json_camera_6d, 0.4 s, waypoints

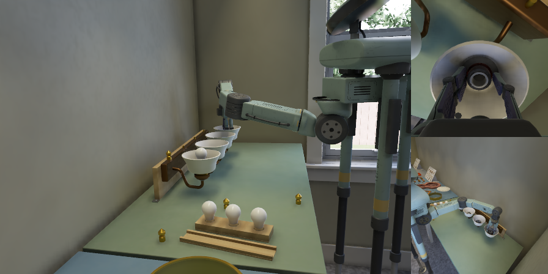R 113 -18 1661, 5 98 21, -24 -19 95, 56. Base. Camera 454, -5 -98 -21
{"arm": {"position": [0.113, -0.018, 1.661], "rotation": [-0.970, 0.094, -0.225, -0.240, -0.193, 0.952], "gripper": 0.056}, "base": [0.000, 0.000, 0.000]}

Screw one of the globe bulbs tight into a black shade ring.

{"arm": {"position": [0.111, -0.068, 1.638], "rotation": [-0.961, 0.100, -0.258, -0.273, -0.189, 0.943], "gripper": 0.056}, "base": [0.000, 0.000, 0.000]}
